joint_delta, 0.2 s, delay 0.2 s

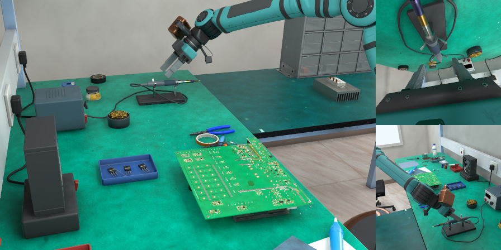R joints 60 24 85 47 53 -80, 635 -718 111, 70 -4 -71, 5 100 0, 66. Camera 1001 706 582, -27 -86 -42, -96 30 1

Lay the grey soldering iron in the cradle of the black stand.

R524466478476556530544
